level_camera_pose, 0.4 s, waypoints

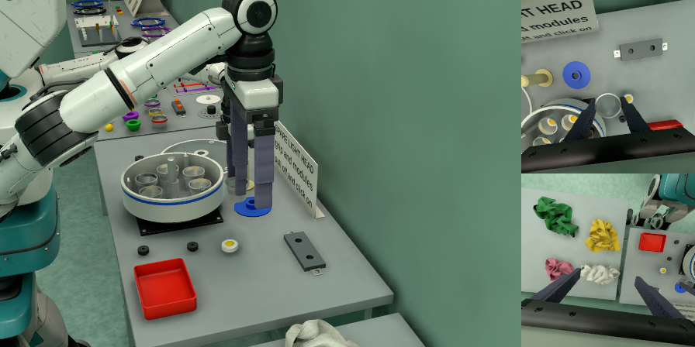R -14 462 855, 0 100 0, -27 0 96, 128. L -56 727 1318, -2 100 -1, 31 -1 -95, 57. Camera 866, 0 47 88, 100 0 0
R496616464500600500473500596128 L486682579498600499531499405057

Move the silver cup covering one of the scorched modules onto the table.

L496701582500600499531499405053
